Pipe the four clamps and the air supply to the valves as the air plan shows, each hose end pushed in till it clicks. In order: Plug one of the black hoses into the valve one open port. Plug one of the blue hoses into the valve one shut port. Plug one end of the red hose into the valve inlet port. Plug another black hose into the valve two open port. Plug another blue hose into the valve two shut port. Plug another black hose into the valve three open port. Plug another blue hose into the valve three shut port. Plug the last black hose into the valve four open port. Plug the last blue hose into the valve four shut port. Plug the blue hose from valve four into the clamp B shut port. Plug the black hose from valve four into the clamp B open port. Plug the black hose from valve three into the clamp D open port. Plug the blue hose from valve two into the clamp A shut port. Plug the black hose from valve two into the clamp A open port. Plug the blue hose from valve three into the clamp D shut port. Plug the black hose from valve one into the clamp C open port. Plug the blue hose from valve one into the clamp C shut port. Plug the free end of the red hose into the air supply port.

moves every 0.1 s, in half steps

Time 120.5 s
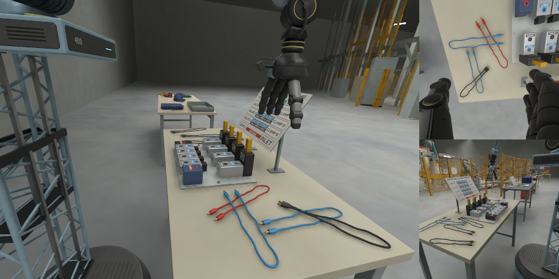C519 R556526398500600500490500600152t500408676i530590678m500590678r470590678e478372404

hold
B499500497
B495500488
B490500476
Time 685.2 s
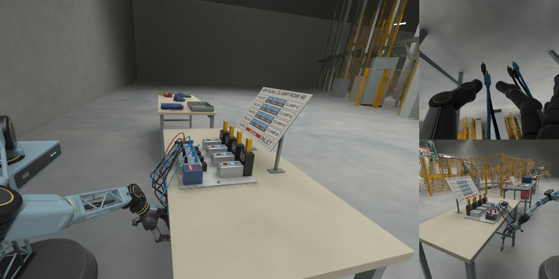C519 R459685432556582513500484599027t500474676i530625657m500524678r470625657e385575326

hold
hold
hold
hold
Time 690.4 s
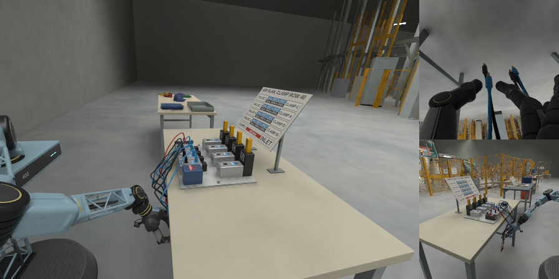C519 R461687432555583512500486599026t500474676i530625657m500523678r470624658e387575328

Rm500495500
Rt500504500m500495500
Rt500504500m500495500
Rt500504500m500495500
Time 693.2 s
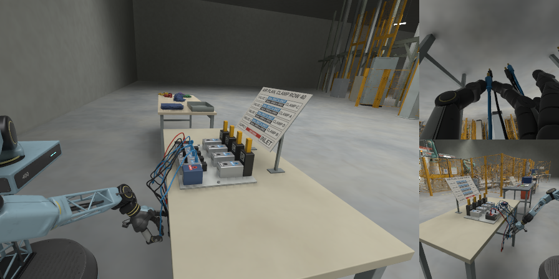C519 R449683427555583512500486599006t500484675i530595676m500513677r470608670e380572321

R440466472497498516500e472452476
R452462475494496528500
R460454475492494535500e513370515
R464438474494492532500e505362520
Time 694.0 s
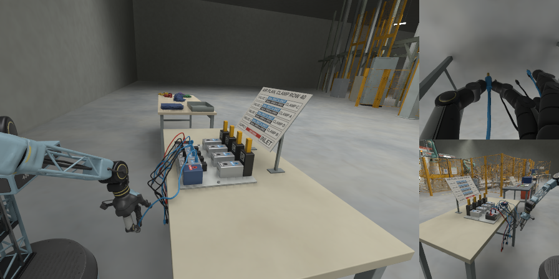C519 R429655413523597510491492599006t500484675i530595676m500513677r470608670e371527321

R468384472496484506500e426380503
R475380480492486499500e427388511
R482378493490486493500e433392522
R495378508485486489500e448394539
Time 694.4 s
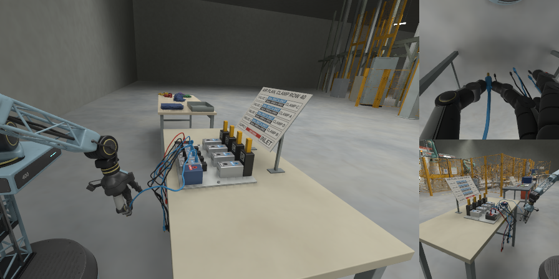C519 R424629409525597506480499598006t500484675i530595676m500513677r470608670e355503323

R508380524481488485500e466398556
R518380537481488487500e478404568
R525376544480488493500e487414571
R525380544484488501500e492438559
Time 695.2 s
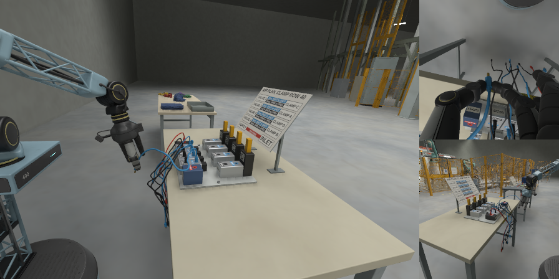C519 R430588422524597502462508592006t500484675i530595676m500513677r470608670e347481336

R504482506512494505500
hold
R502498502
hold
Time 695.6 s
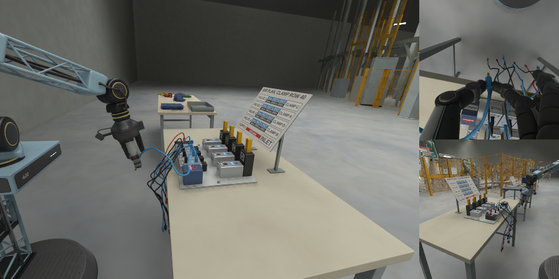C519 R431586423523597506460504591006t500484675i530595676m500513677r470608670e347484332

hold
R500498500
R500490500e498490498
R500478500e498476500
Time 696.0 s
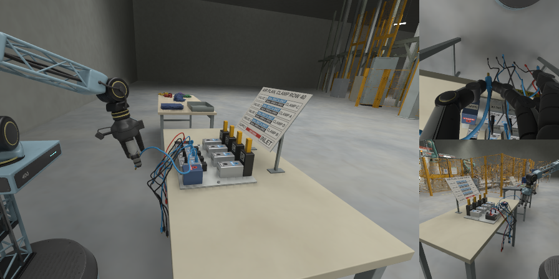C519 R431585423523597506460504591006t500484675i530595676m500513677r470608670e347484332

R500464500e498464500
R500454500e496458500
R500450500e494456500
R500458500e498460498
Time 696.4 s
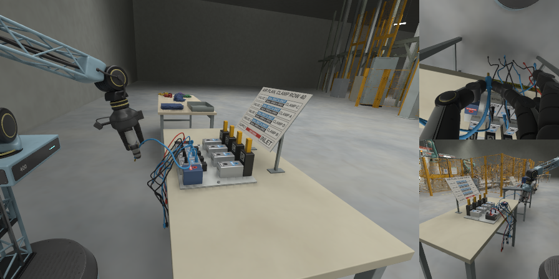C519 R431575423523597506460504591006t500484675i530595676m500513677r470608670e346475332

R500462500e500462498
R500462500e500460498
R500460502e498458500
R500462500e500460500
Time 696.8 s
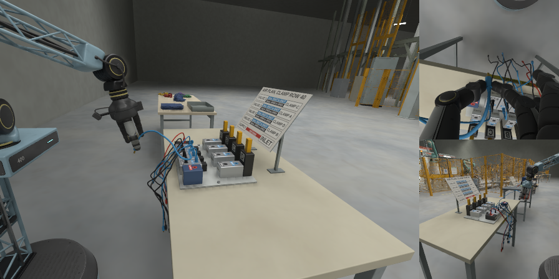C519 R431567423523597506460504591006t500484675i530595676m500513677r470608670e346467332

R500460500e498460498
R500460500e498460498
R500462500e500462498
R500462500e500462498
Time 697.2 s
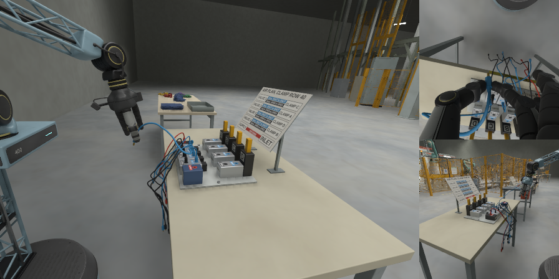C519 R431558423523597506460504591006t500484675i530595676m500513677r470608670e346459332

R500462500e500460500
R498464500e500460500
R500474502e504466498
Re506482498
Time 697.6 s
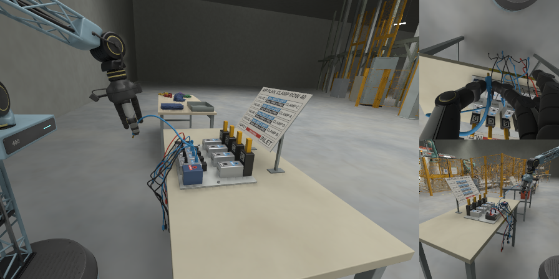C519 R431552423523597506460504591006t500484675i530595676m500513677r470608670e347450332

R500498500
hold
hold
hold
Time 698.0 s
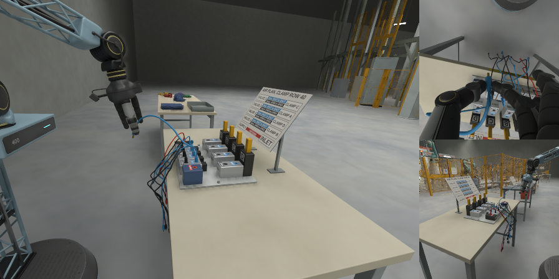C519 R431552423523597506460504591006t500484675i530595676m500513677r470608670e347450332

hold
hold
R511498511502500498500
R526498524502498496500
R545496543506496498500
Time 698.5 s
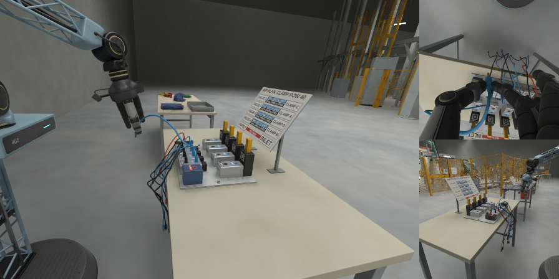C519 R433552425524597507459504591006t500484675i530595676m500513677r470608670e349450334

R562492560510492501500e567532516
R577492575514490501500e585550517
R590492584518488501500e594558522
R594490590518486499500e592558528
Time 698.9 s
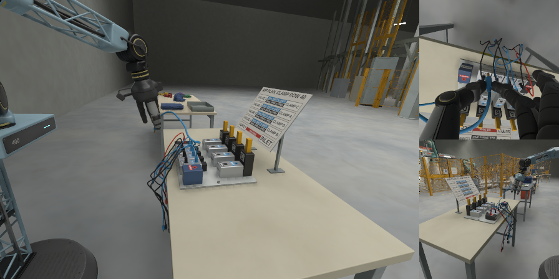C519 R447550438522596516454496589006t500484675i530595676m500513677r470608670e367459338

R594490592518486495500e588558534
R594492592518488493500e583556539
R594490592517490491500e577554545
R594490592515490491500e573550551
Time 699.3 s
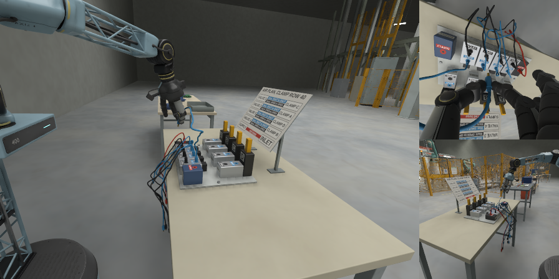C519 R470548461522592531445485582006t500484675i530595676m500513677r470608670e386472347

R592492592515490489500e570548558
R594492592513490487500e566546564
R594490588513492485500e560546566
R592494586511494485500e554544567
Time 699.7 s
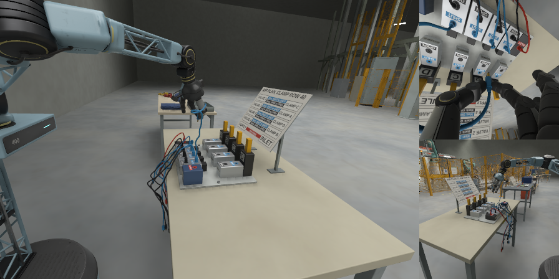C519 R490546481525587542438481576006t500484675i530595676m500513677r470608670e401482361

R585504579509494485500e550542567
R576520567507494486500e542542559
R567540550505496486500e533544546
R558560530501496486500e526544532
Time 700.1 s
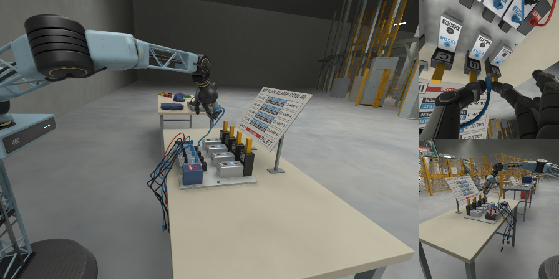C519 R507551496530583547433483572006t500484675i530595676m500513677r470608670e411492375

R549572517499496486500e522544523
R539578514497498490500e517542521
R535576510495498492500e518540525
R529568508496498494500e516534523
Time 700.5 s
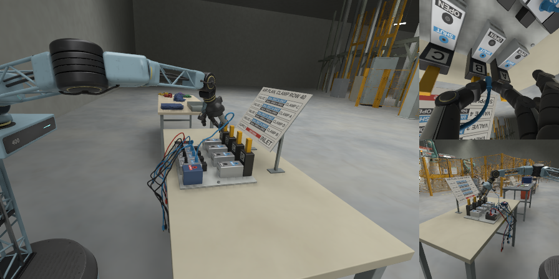C519 R516567499533582546430489570006t500484675i530595676m500513677r470608670e416502382

R524558500496500496500e511528517
R514546499496500498500e509520515
R508534501e505514510
R504522502498502500500e502510506
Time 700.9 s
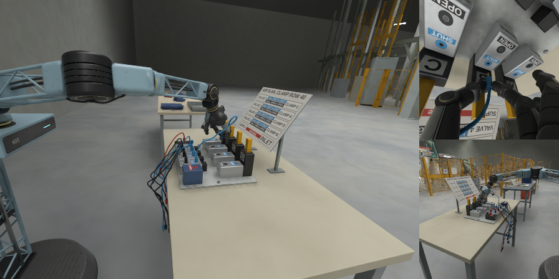C519 R520577500534583544429491570006t500484675i530595676m500513677r470608670e418507385

R504514500
hold
hold
hold
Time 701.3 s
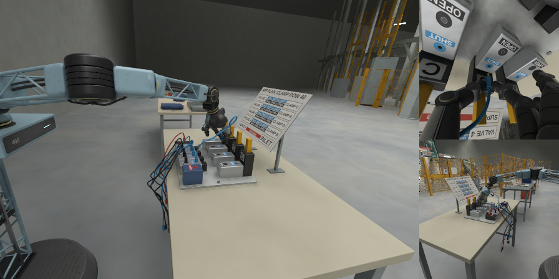C519 R520579500534583544430492571006t500484675i530595676m500513677r470608670e418508386

hold
R500500500
hold
hold
R500500502
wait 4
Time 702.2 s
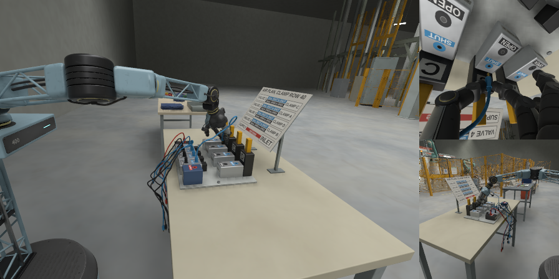C519 R521580500534583544430492571006t500484675i530595676m500513677r470608670e418508386

Re498486504
R498500500e495462510
Re493446518
Re491442523
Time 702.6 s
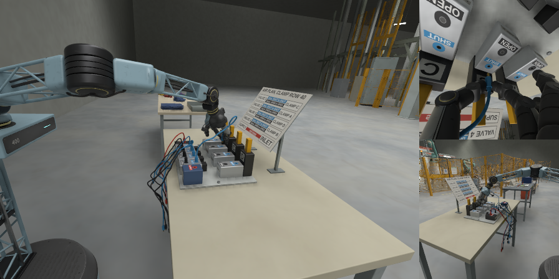C519 R520580500535583544430492571006t500484675i530595676m500513677r470608670e417502388

Re492446525
Re492450527
Re492452531
Re490454531
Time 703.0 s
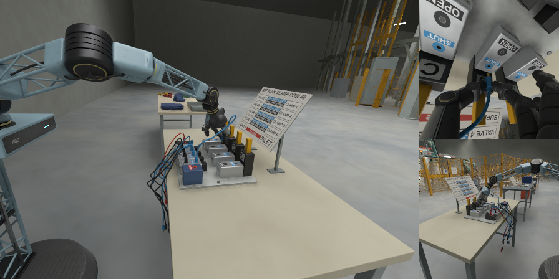C519 R520580500535583544430492571006t500484675i530595676m500513677r470608670e415491394

Re490456533
Re490460533
Re490464533
Re490466533
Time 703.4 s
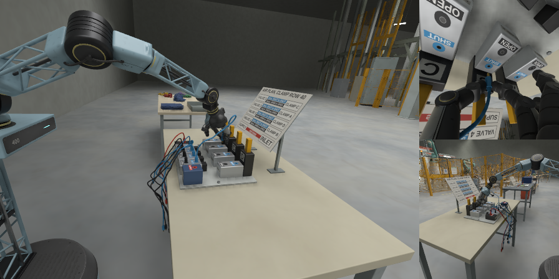C519 R520580500535583544430492571006t500484675i530595676m500513677r470608670e413482400

R500500500e490468535
Re490470535
Re490472533
R500500498498500500500e490474533
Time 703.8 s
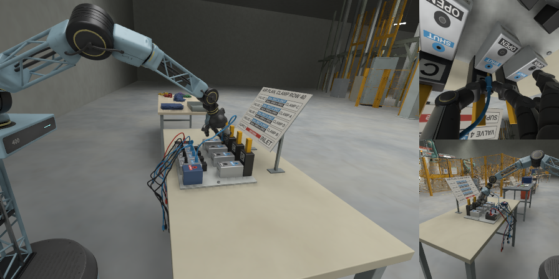C519 R520580500535583544430492571006t500484675i530595676m500513677r470608670e411476407

Re490476533
Re490478533
Re490480535
Re490480535
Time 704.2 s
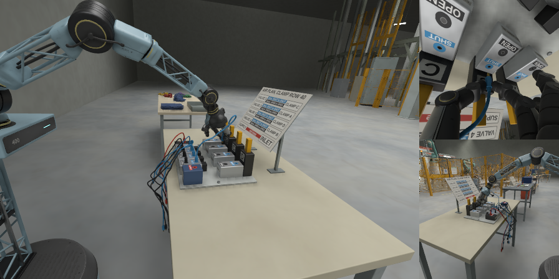C519 R521580500535583543430492571006t500484675i530595676m500513677r470608670e409471414

Re490482535
Re490484533
Re490486533
Re490486535
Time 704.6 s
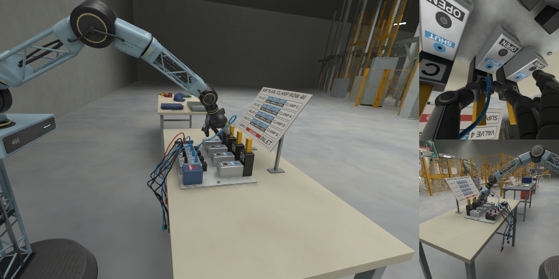C519 R521580500535583543430492571006t500484675i530595676m500513677r470608670e407468421

Re490486535
Re490488537
Re490490537
Re490492533
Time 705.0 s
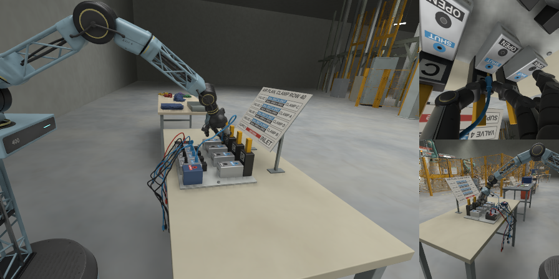C519 R520580500534583544430492571006t500484675i530595676m500513677r470608670e405465428

hold
hold
hold
hold
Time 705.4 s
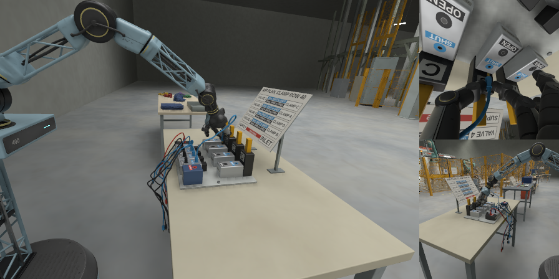C519 R521580500535583543430492571006t500484675i530595676m500513677r470608670e404465430

hold
hold
hold
hold
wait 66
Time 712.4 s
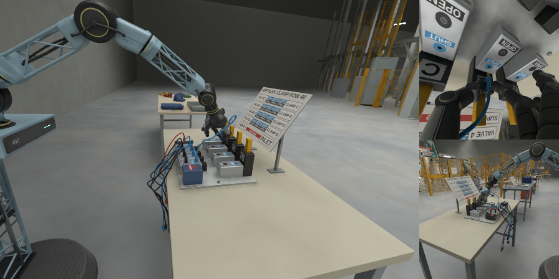C519 R520580500535583543430492571006t500484675i530595676m500513677r470608670e404465430

R496508498500500498500
R492514497
R490518497502500496500
R492516499502500496500
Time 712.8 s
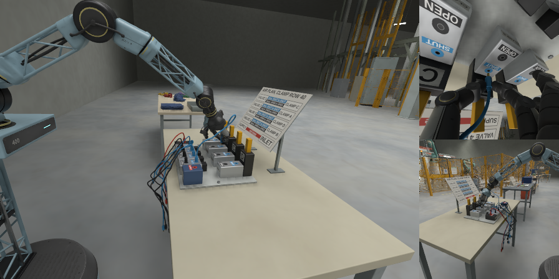C519 R519582500536582544430493571006t500484675i530595676m500513677r470608670e405464429

R498512500
R504508506
R505506508
R504506506
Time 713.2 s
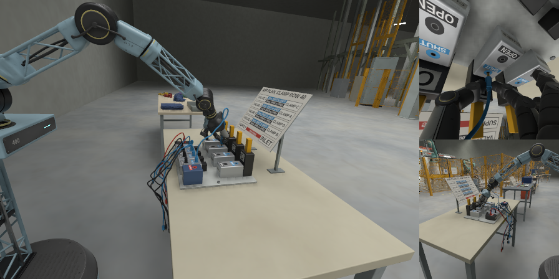C519 R520584501537582544430494571006t500484675i530595676m500513677r470608670e405466429

R504506502
R502506502
R500504500
R500504500
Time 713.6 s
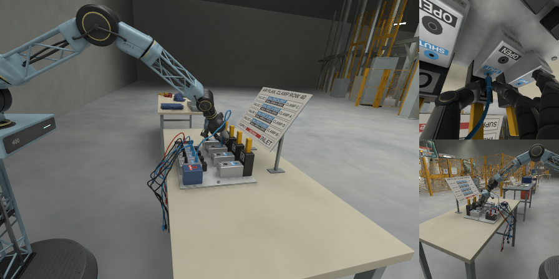C519 R520585501537582544430494571006t500484675i530595676m500513677r470608670e406467429

R498508498
R498510498
R498508498
hold
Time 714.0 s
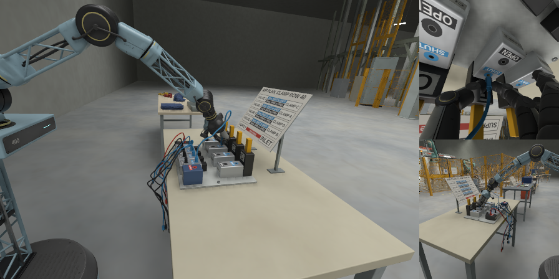C519 R520586501537582544430494571006t500484675i530595676m500513677r470608670e406467429

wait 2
R500516500
R500524502
R500528502
R498530500
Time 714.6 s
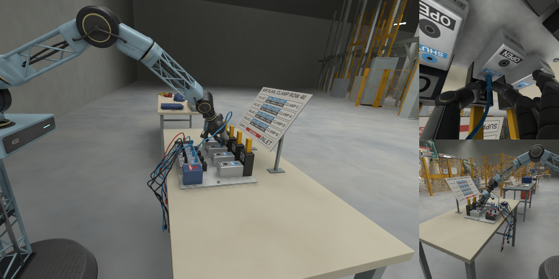C519 R520587501538582544430494571006t500484674i530595676m500513677r470608670e407468429

R498532500
R498534500
hold
hold
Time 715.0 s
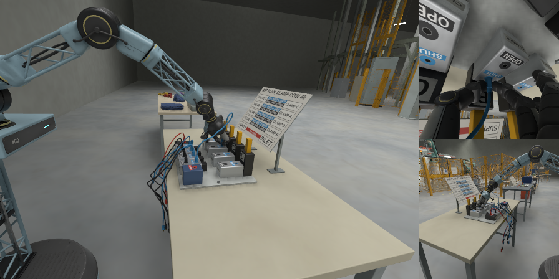C519 R520589501538581544430494571005t500484674i530595676m500513677r470608670e407469429

hold
R498514500e501502510
R496506500
R498500500
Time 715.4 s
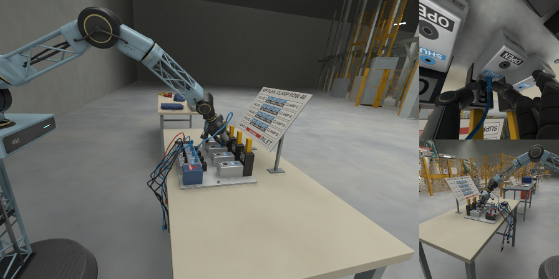C519 R520588501537582544430494571006t500484674i530595676m500513677r470608670e407468430

R498496500
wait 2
Rt500516493m500474488
Rt500501500m500499500
Rt500499500m500501500
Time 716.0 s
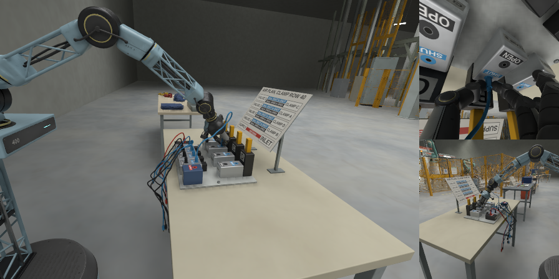C519 R520588501537582544430494571008t500483675i530595676m500513678r470608670e407468430

R498498502
Rt500500499
Rt500500499m500500499
Rt500496499i500502499m500505499r500501499
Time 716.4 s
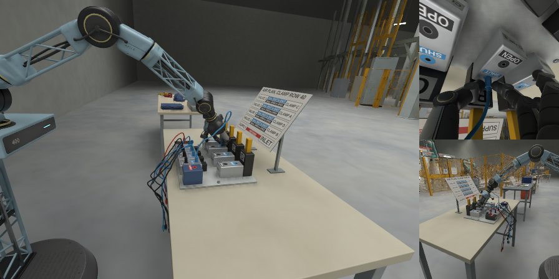C519 R520588501537582544430494571012t500480675i530595676m500515677r470608670e407468430

Rt500493500i500514492m500510500r500509494
Rt500491500i500520489m500508500r500513490
Rt500495501i500518489m500504501
R500500496t500499501i500513491r500509493
